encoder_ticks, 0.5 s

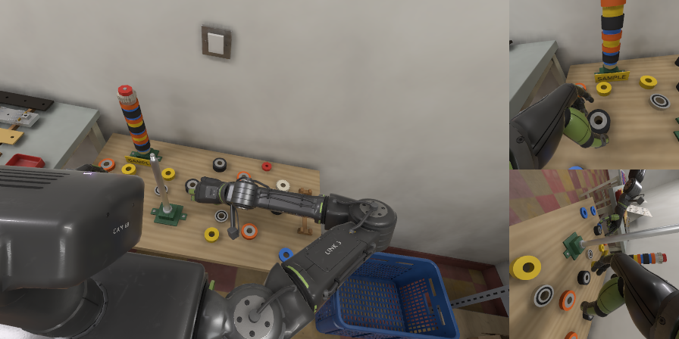R joints 87 50 -110 125 47 -30 -8, 417 -73 125, 52 3 -85, -6 100 0, 65, tips 15 7 124, 23 87 125, 6 86 125, -10 40 66, -22 39 59. L joints 20 77 -52 114 34 -27 84, 434 298 52, 12 -48 -87, -97 -25 1, 50, tips 15 -3 124, 15 -91 125, 6 -44 74, -10 -40 66, -21 -39 60. Torso joints 372. Base. Camera -17 -174 868, 61 -3 -79, 11 -99 13
3034,2620,794,3473,2583,1705,1956,65,15,7,124,23,87,125,6,86,125,-10,40,66,-22,39,59,2274,2925,1462,3348,2440,1742,3004,50,15,-3,124,15,-91,125,6,-44,74,-10,-40,66,-21,-39,60,372,0,0,2048

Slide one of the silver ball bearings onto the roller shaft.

3127,2557,718,3332,3084,1712,1735,65,15,7,124,24,87,125,6,86,125,-10,40,66,-21,39,59,2274,2925,1461,3348,2440,1742,3003,49,15,-3,124,15,-91,125,6,-43,75,-10,-40,66,-21,-39,60,372,0,0,2048
